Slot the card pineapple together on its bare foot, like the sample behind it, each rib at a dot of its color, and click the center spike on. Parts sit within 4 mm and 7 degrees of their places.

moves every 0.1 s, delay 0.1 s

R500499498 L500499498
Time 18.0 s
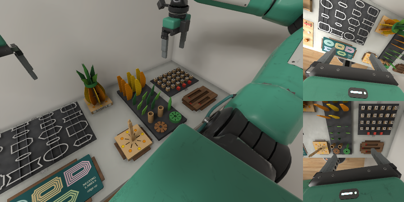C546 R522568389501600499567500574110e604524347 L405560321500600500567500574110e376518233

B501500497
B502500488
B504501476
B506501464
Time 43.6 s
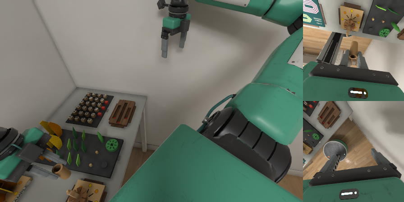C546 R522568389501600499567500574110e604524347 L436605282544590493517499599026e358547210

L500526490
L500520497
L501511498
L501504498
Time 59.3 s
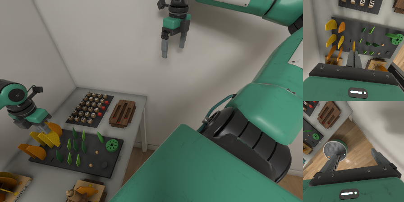C546 R522568389501600499567500574110e605524346 L391624327500600501598500482002e369554237

L555487468e499488496
L555498464e499494497
L553507460e499500498
L549514457e499504499
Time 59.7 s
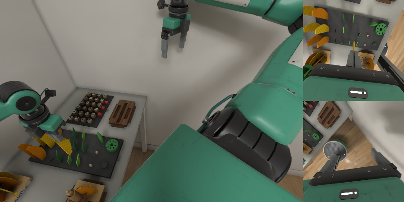C546 R522568389501600499567500574110e604524346 L416618313499600501598501482002e368548235

L544520454e498507498
L538524454
L526522460
L515517469
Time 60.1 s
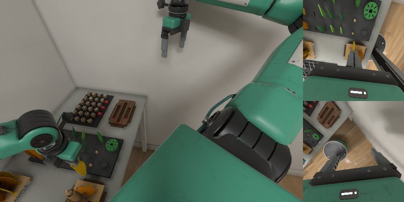C546 R522568389501600499567500574110e604524346 L433625296499600501598501482002e367550234

L507511479
L501506487
hold
hold
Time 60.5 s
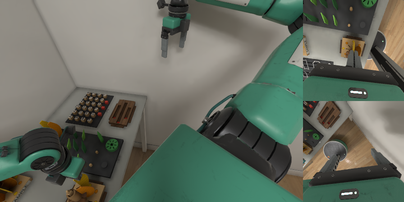C546 R522568389501600499567500574110e604524347 L437631287500600500598500482002e365554232

L500500499
hold
hold
L500501497
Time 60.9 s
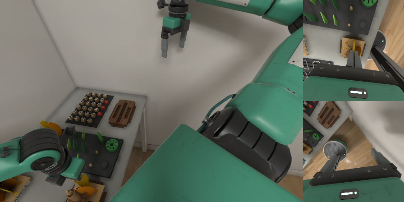C546 R522568389501600499567500574110e604524346 L437631287500600500598500482002e365554231

L499503496
L499503495
L499501494
L499501493
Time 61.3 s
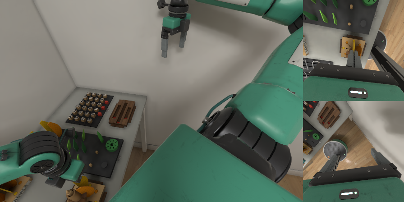C546 R522568389501600499567500574110e604524346 L436632286500600500598500482002e365555231

L499501493
L499501493
hold
hold
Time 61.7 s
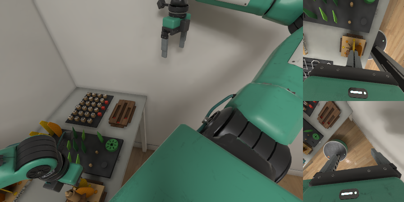C546 R522568389501600499567500574110e604524346 L436633284500600501598500482002e364555229

hold
L500500497
L500500495
L500501495
L500503496499500500500
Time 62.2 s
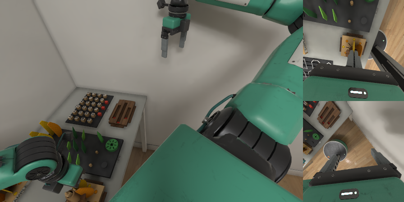C546 R522568389501600499567500574110e604524346 L436633283500600501598500482002e364555228

L500505497
L500506498
L500506498
L500506498
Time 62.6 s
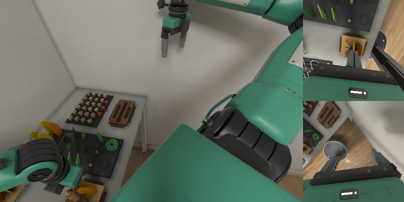C546 R522568389501600499567500574110e604524346 L436635283500600501598500482002e364556228

L500506497
L500506497
hold
L500502498
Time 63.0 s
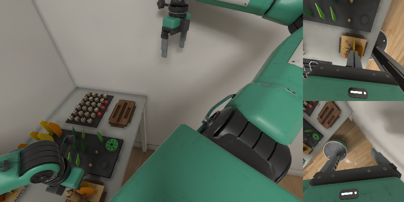C546 R522568389501600499567500574110e604524346 L436637283500600501598500482002e364558228

hold
hold
L500500498499500500509
L500500498499500500510
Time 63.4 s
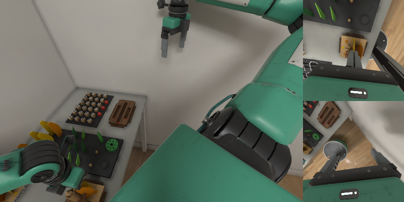C546 R522568389501600499567500574110e604524346 L436637283500600501598500482002e364558229

L500500498500500500507
L500499498500500500500
hold
hold
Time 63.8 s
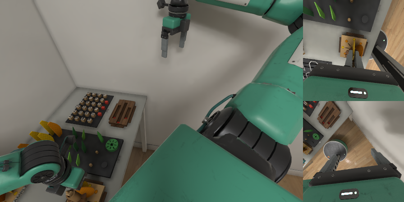C546 R522568389501600499567500574110e604524347 L436637282500600500598500482008e364558229

hold
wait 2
L500490499
L499481500e500484499
L494474503e498480495
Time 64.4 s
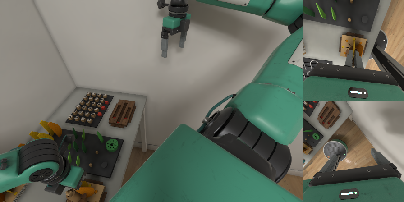C546 R522568389501600499567500574110e604524346 L436634283500600500598500482008e364557229

L485472507
L469477515
L454484524
L448491528
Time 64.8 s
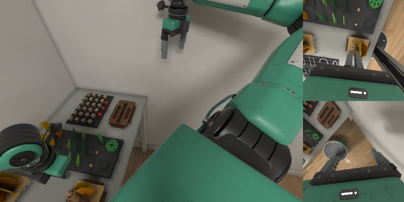C546 R522569389501600499567500574110e604524347 L428626287500600500598500482008e362551224

L447495529501500500505
L447499528e499501496
L447502528e501502502
L447504529e502507507
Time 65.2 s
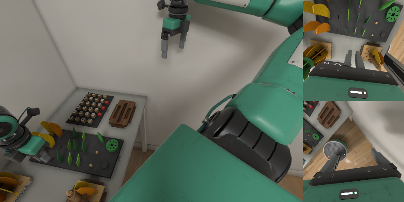C546 R522568389501600499567500574110e605524347 L402623301501600500598499482013e361550219

L448506528e503509511
L452509525e504509513
L459511521
L472511514
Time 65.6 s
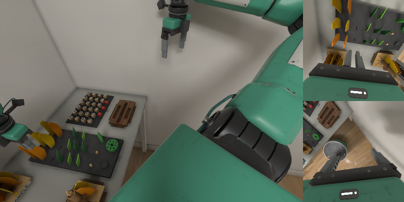C546 R522568389501600499567500574110e605524346 L380626313501600500598499482013e362553222

L485509507
L495505502
L499501500
hold
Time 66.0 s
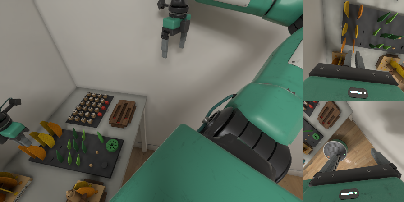C546 R522568389501600499567500574110e605524346 L374630316501600500598500482013e363556225

hold
L501506499
L501512499
L501515498
L501514498
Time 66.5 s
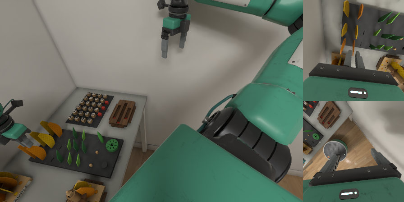C546 R522568389501600499567500574110e605524346 L374632316500600500598500482013e363558225

L500510499
L500506499
hold
hold
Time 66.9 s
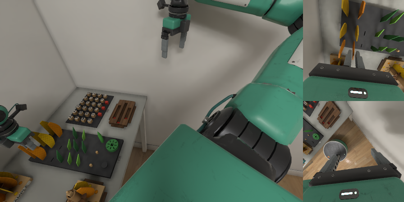C546 R522568389501600499567500574110e605524346 L374637316500600501598500482013e363561226

L500499499500500500487
hold
hold
hold
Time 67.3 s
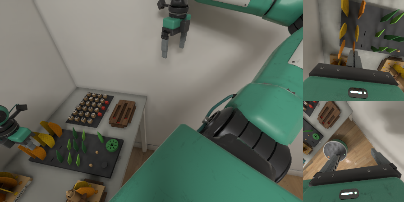C546 R522568389501600499567500574110e605524346 L374638317500600500598500482002e363561226

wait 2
L500490498
L501479498e500488499
L505466496500497500500e500480499
L513457492500493500500e499476495
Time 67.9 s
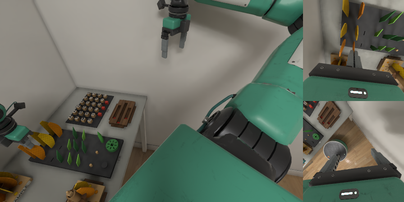C546 R522568389501600499567500574110e605524346 L375634316500600501598500482002e363558225

L527460484500487500500
L541471477500481500500
L550488471500476500500
L554499469499473499500e499492495
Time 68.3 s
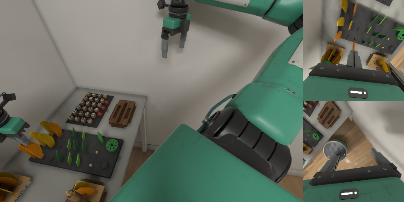C546 R522568389501600499567500574110e605524346 L386618311500600501600500501002e362549221

L555510469499473499500e501495501
L553516469500474499500
L552520469500477499500
L549521469500481499500
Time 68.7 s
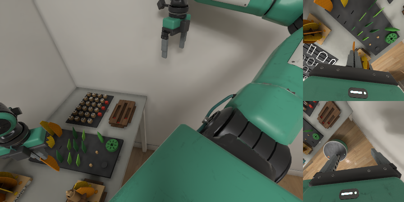C546 R522568389501600499567500574110e604524347 L409621298499600501592500540002e361547220

L539520472500488500500
L526516478500495500500e501507506
L515510485e502503505
L508506490
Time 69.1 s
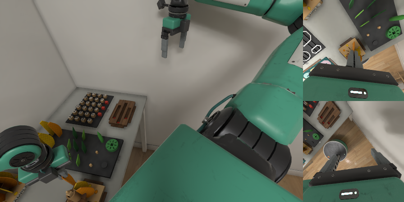C546 R522568389501600499567500574110e604524347 L426630287500600501582500557002e362551223

hold
hold
hold
L500499498
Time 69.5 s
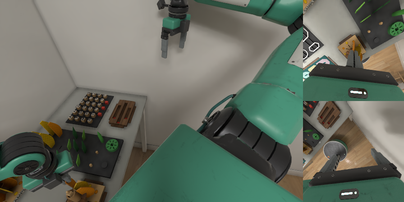C546 R522568389501600499567500574110e604524347 L428631285500600501582500557002e362551224

hold
L501501497
L502503496
L502503495
L503501494
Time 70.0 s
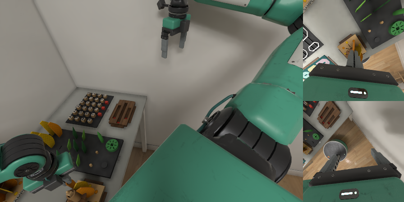C546 R522568389501600499567500574110e604524347 L429632284500600501582500557002e362552224

L503501494
L504501494
L503501494499500499500
hold
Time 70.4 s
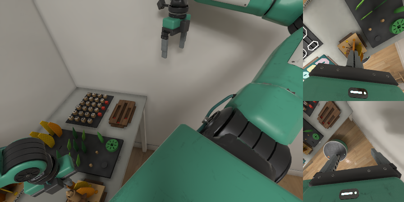C546 R522568389501600499567500574110e604524347 L430633282500600501582500557002e362552223

hold
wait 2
L502500497
L502501497
L501503498
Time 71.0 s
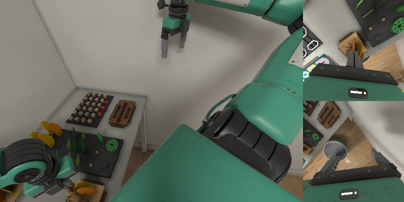C546 R522568389501600499567500574110e604524347 L430633282500600501582499557002e362553223

L500505498
L500506498
L500506498
L500507498
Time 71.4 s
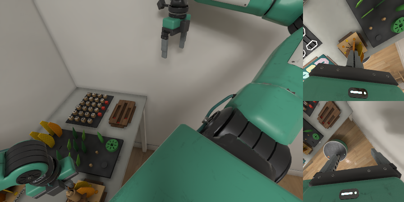C546 R522568389501600499567500574110e604524347 L430635281500600501582499557002e362554224

L500507498
L500505498
L500503498
hold
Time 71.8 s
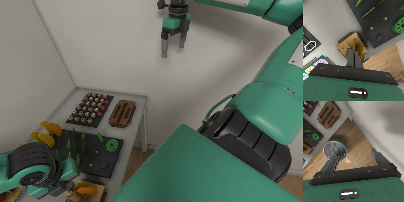C546 R522568389501600499567500574110e604524347 L430637281500600501582499557002e362555224

hold
L500500498500500500509
L500500498500500500510
L500500499499500500507
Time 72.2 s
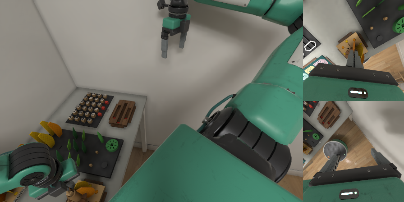C546 R522568389501600499567500574110e604524347 L430637281500600501582499557002e362556224

L500499499
hold
hold
hold
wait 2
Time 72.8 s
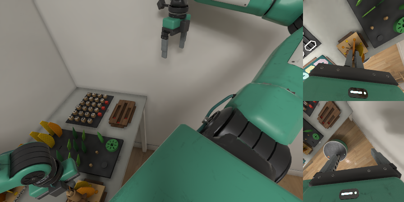C546 R522568389501600499567500574110e604524347 L431637281500600500582500557008e362556224

L500490499
L499479500
L494468504501501500500e499479493
L487464510501504500500e501476494
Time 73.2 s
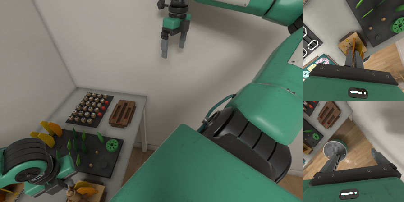C546 R522568389501600499567500574110e604524347 L430631282500600500582500557008e362553224

L474468523500510500500
L462478535500515500500
L455489542500520500500
L453497543500523500505
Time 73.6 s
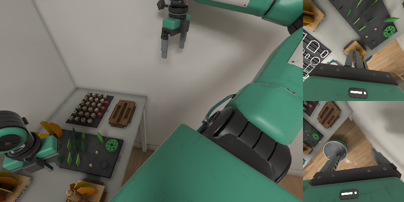C546 R522569389501600499567500574110e604524347 L417620294500600500591500542008e362546221

L453502543500525500500e505508515
L454505542501525501500e507508519
L455509542501524501500e508512521
L455512541501521501500e510514524
